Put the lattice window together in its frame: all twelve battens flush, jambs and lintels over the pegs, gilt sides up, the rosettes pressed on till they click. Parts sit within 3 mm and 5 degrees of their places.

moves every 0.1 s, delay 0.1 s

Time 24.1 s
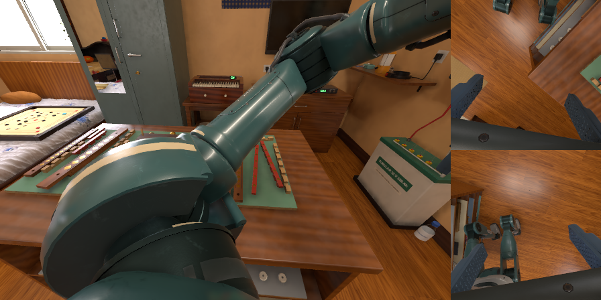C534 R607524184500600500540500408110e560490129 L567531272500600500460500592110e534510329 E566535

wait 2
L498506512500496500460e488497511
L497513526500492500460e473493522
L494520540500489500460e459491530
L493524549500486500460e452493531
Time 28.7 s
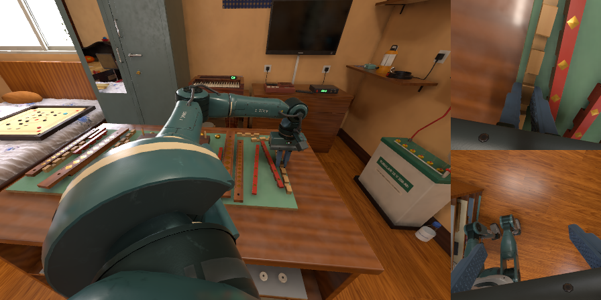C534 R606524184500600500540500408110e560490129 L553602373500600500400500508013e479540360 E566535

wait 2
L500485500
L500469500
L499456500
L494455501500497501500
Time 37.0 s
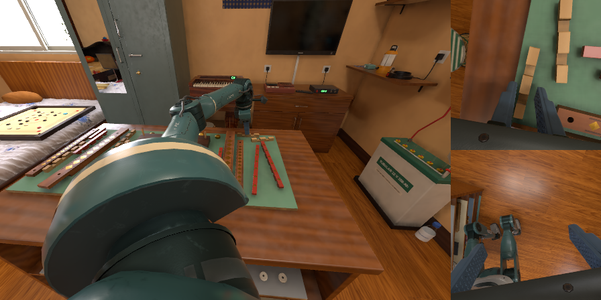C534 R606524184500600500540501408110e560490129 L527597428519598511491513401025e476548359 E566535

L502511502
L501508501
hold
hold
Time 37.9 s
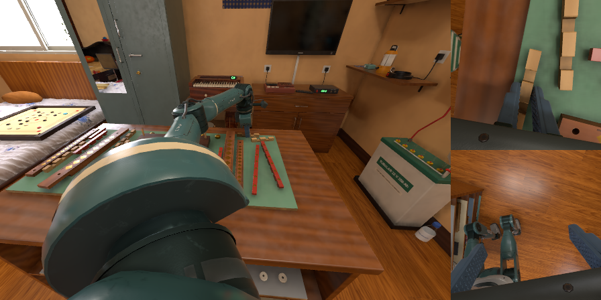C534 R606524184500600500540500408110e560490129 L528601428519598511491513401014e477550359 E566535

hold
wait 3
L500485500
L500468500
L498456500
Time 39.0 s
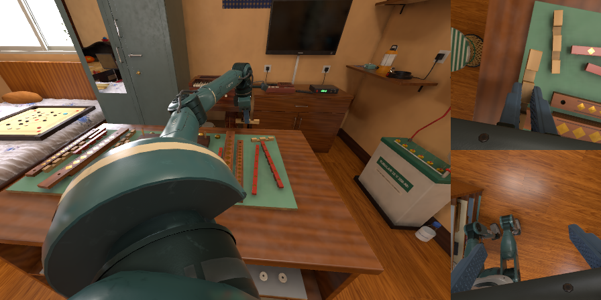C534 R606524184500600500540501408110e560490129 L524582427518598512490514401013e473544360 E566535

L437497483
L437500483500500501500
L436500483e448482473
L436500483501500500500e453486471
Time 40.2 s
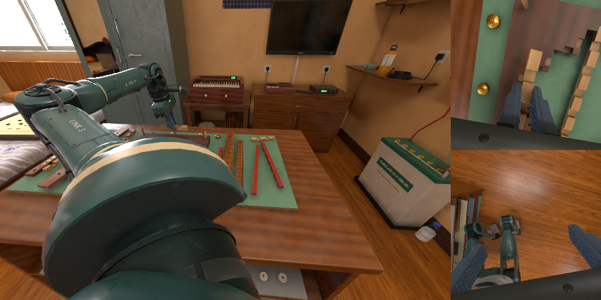C534 R606524184500600501540501408110e560490129 L447582407516598516491517402013e419531327 E566535

L494528499
L499516500
L501505500
hold
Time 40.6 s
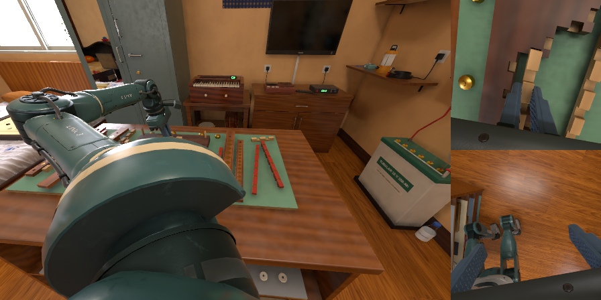C535 R606524184500600500540500408110e560490129 L442593406515598516491517402013e417534325 E566535

L500500500
hold
L500502500
L501505500
L502505500
L502503500499501500500
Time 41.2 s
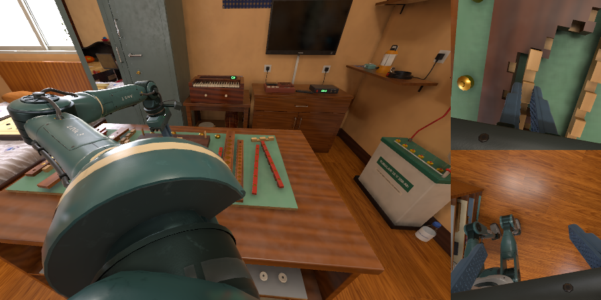C534 R606524184500600500540500408110e560490129 L442594406515598516491517402013e417534325 E566535

hold
L501502500500501499500
L500502500500500499500
L500502499498499499500
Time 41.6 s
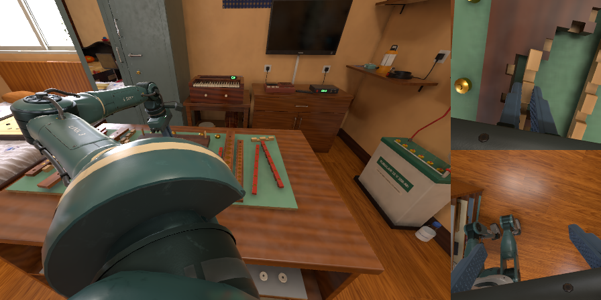C534 R606524184500600500540500408110e560490129 L443595406516598515490516402013e417535326 E566535

L500502500495498499500
L500504500492499499500
L500505501491500500500
L500506501491500500500
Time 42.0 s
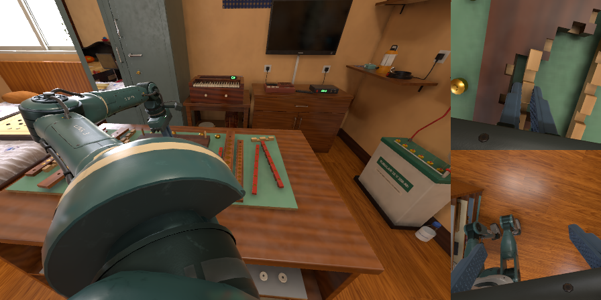C534 R606524184500600500540501408110e560490129 L443596406518598509492510401013e419535329 E566535

L500506500493500500500
L500506500496500500500
L500504500
hold
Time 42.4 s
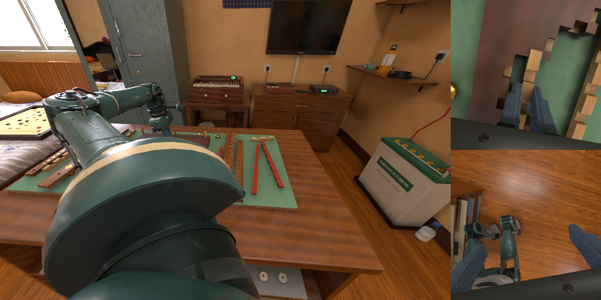C535 R606524184500600500540500408110e560490129 L443598406518598498492500400013e424536334 E566535

hold
L499501500500500500514
L499501500499500501505
hold
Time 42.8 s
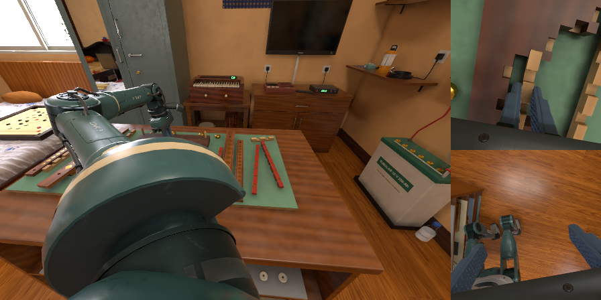C534 R606524184500600500540501408110e560490129 L443599407518598498492500400017e424536334 E566535

L501500500500500500500
L500500500
hold
L500493500
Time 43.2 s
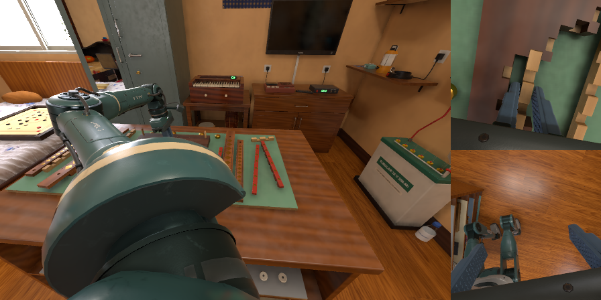C534 R606524184500600500540501408110e560490129 L443599407517598498492499400018e424536334 E566535

L500478500
L504465501500499500505
L513459502500499499500e503493503
L528465504500498498500
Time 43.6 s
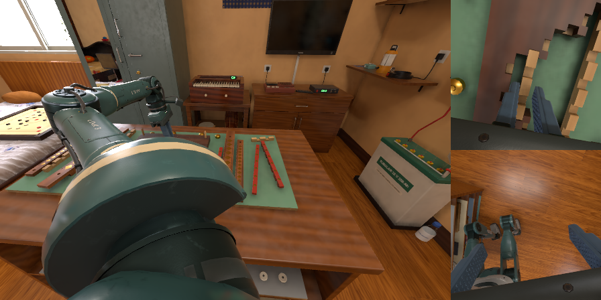C534 R606524184500600500540500408110e560490129 L443591407517598498492499400023e424534334 E566535

L547482506500497497500
L561495507500496496500
L567500508500496496500
L567500508500496495500
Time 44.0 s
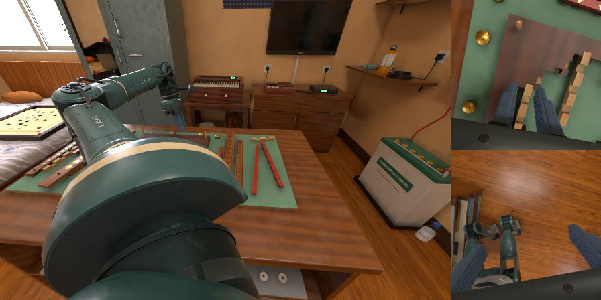C534 R606524184500600500540500408110e560490129 L461581409521598499496499400023e428533338 E566535

L567500508500496495500e524512521
L565500509500496495500
L566500509500496495500
L565501508501496496500
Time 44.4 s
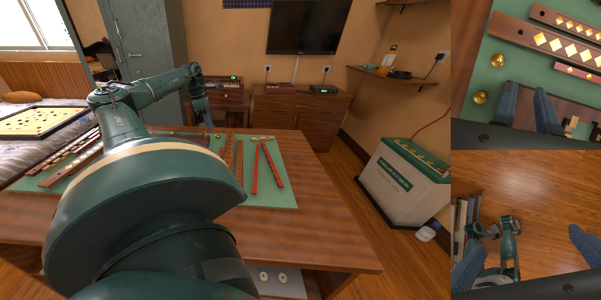C534 R606524184500600500540500408110e560490129 L489581412527596500502499400023e439536347 E566535

L565500508501496496500
L566500508501496496500
L565501508501495495500
L559507508501496496500
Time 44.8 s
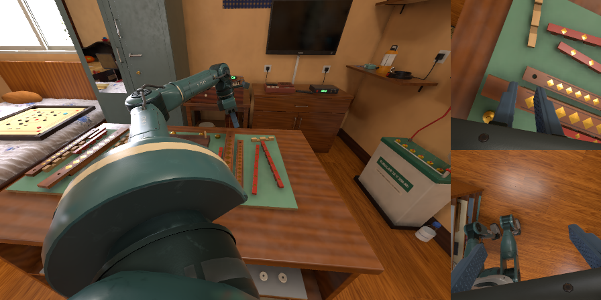C534 R606524184500600500540500408110e560490129 L517581415532595502508499400023e454541355 E566535

L550517507501497497500
L538525505
L523528503
L511521502
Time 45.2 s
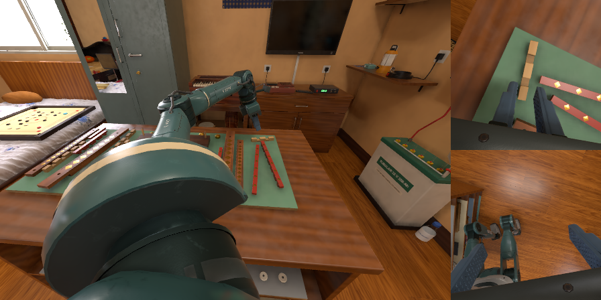C534 R606524184500600500540500408110e560490129 L538588418536593504513499401023e470546359 E566535

L504511501
hold
hold
L501507499
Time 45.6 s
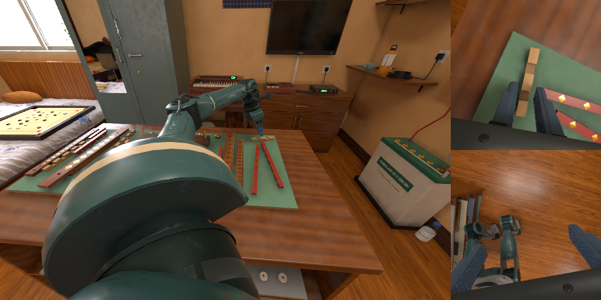C534 R606524184500600500540500408110e560490129 L541593418536593504513499401023e473547359 E566535

L504514499
L506516500
L506514500
L504510500
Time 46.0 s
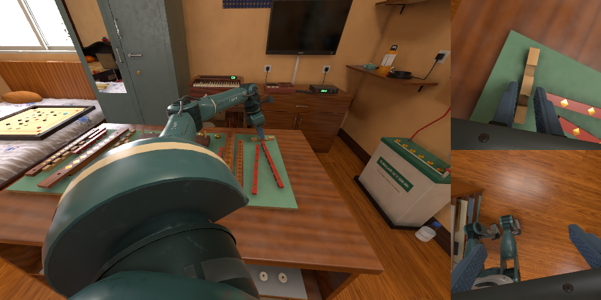C534 R606524184500600500540500408110e560490129 L543598418536593504513499401023e474549359 E566535

L502507500
L501504501
hold
hold
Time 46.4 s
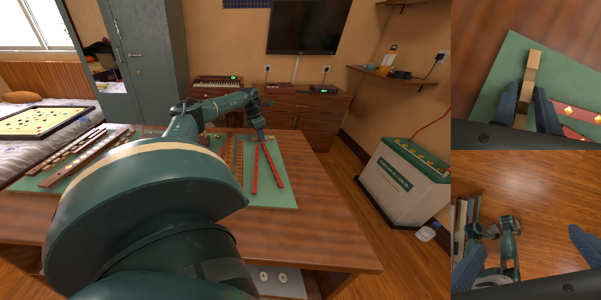C534 R606524184500600500540500408110e560490129 L544601418536593504513499401023e475550359 E566535

L500499500500500500484
hold
L500500500
hold
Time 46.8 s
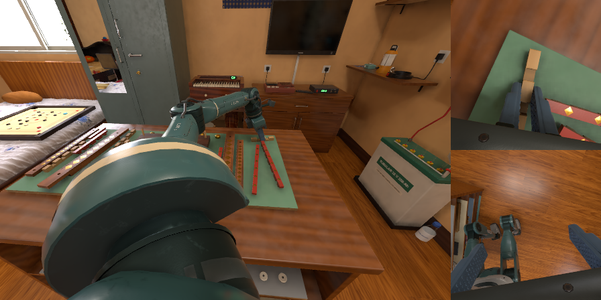C534 R606524184500600500540500408110e560490129 L544601418536593504513499401014e475550359 E566535

hold
hold
L500487500
L500472500
L500461500
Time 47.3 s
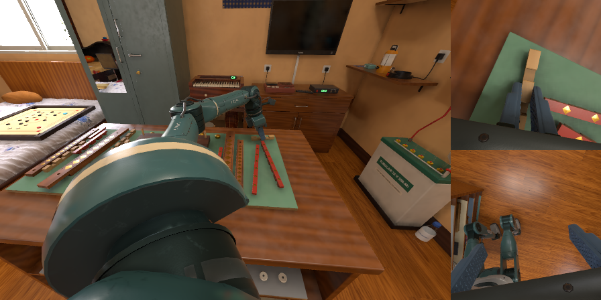C535 R606524184500600500540500408110e560490129 L544598418536593504513499401013e475549359 E566535

L500459500
L501464500
L501473500
L500486500
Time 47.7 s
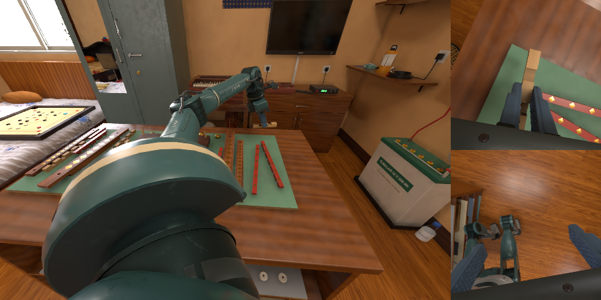C534 R606524184500600500540500408110e560490129 L544582418536593504513499401013e476545360 E566535

hold
L500500500
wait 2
B495503500
B486508501
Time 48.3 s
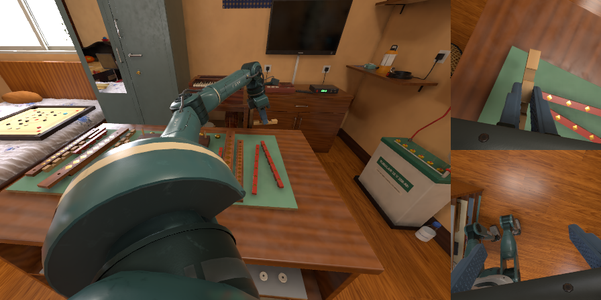C534 R606524184500600500540500408110e560490129 L544580418536593504513499401013e477544360 E566535

B476513502
B466518502
B458523502
B451527503
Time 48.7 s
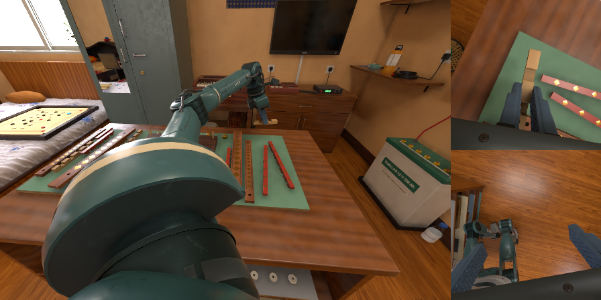C534 R606524184500600500540501408110e560490129 L544580418536593504513499401013e477544360 E566535

B446530503
B442532503
B441533503
B441533504
